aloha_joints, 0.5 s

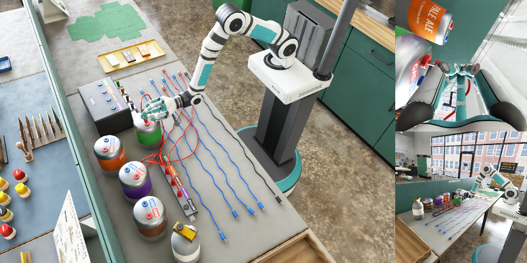R joints 5 50 111 -5 -72 30, 772 -42 240, 100 0 0, 0 -47 88, 10, tips 0 -12 147, 4 -1 143, 9 9 147, -9 11 147, -16 -4 147. Torso joints 748. Base. Camera 1008 910 1285, -30 -56 -78, -88 47 0
[0.092, 0.873, 1.943, -0.093, -1.249, 0.521, 0.06, 0.000, -0.012, 0.147, 0.004, -0.001, 0.143, 0.009, 0.009, 0.147, -0.009, 0.011, 0.147, -0.016, -0.004, 0.147, 0.748, 0.000, 0.000, 0.000]

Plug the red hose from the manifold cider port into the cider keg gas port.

[0.093, 0.878, 1.961, -0.094, -1.267, 0.519, 0.00, 0.000, -0.004, 0.143, 0.002, -0.001, 0.142, 0.001, 0.002, 0.141, -0.002, 0.003, 0.142, -0.004, -0.001, 0.141, 0.747, 0.000, 0.000, 0.000]
